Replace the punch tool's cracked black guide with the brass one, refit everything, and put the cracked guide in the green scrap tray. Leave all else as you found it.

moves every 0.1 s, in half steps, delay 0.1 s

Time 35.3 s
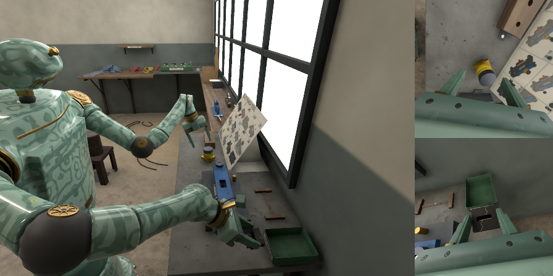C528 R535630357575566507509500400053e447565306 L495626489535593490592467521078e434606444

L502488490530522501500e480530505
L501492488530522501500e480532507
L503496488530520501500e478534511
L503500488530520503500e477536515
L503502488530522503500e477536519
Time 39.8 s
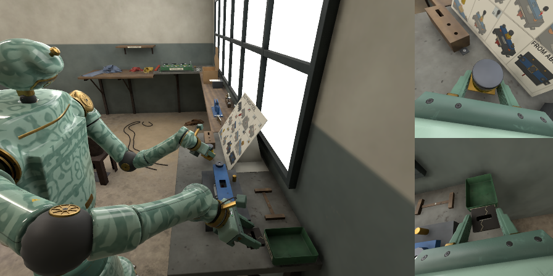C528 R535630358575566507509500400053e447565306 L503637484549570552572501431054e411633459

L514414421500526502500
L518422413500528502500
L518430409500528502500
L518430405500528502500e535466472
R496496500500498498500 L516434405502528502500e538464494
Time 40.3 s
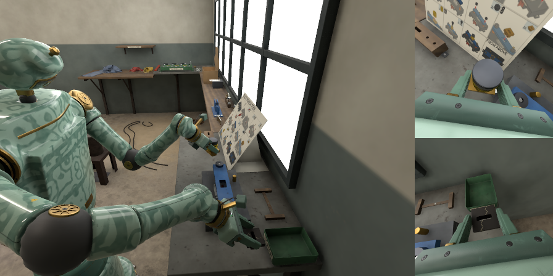C528 R535630358575566507509500400053e447565306 L508618463558572539553503415054e420626451

L516440405502528504500e538460492
L517450401500528504500e531458481
R496496500500500500500 L517460395498528502500e529460485
L517480391498528502500e524466491
L515504395500528502500e516476489
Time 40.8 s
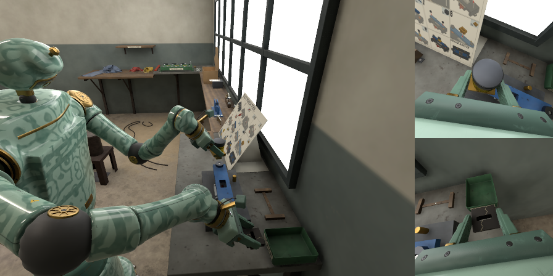C528 R535630358575565507509500400053e447565306 L513606436563574524530505405054e429615447

R498494500 L515528401500528502500e506488490
L512542411498526502500e497498484
L505548438498520502500e492508490
L500544464498514500500e490514502
L497526486500506500500e494510508
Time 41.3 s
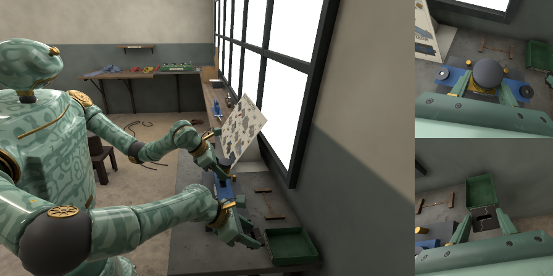C528 R535630357575565507509500400053e447565306 L517616415564576510508506401054e430612444

Le498504506
hold
hold
L498500500500500498500
L498506500
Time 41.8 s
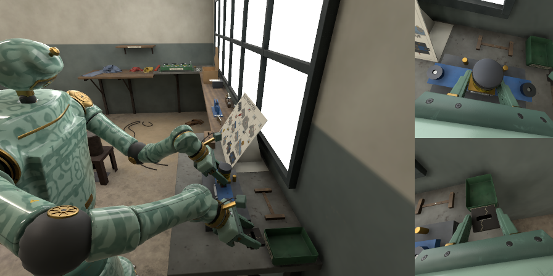C528 R535630357575565507509500400053e447565306 L517619414564576509507506400054e430613445

L498506498
L500498496
L502496496
L502496496500500496500
L498496496496500490500
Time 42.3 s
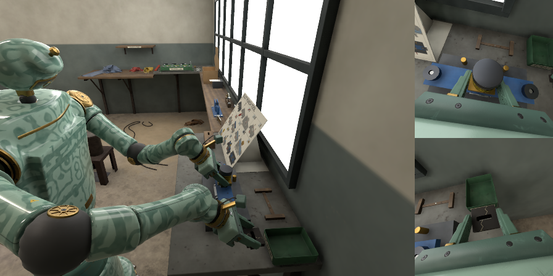C528 R535630358575565507509500400053e447565306 L518621413564576509507506400054e429614444

L496500498491500482500
L494504500491502482500
L492506500495502488500
L494508500498500494500
L494508498
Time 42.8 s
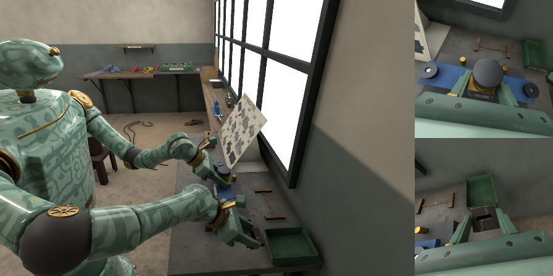C528 R535630358575565507509500400053e447565306 L517623414572569505507501400054e424620445

L496502498
hold
hold
L498500498500500500522
hold
hold
